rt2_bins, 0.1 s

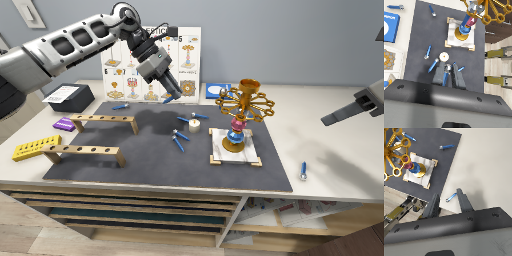R 408 -296 190, 36 23 -90, 52 -85 0, 42. L 531 73 161, -9 -55 -83, -99 10 4, 18. Base. Head 3 44. Camera 122 5 412, 72 4 -69, 6 -100 0

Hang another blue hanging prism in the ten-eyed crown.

0 128 128 128 128 128 128 158 117 115 141 107 131 125 235 128 128 128 128 128
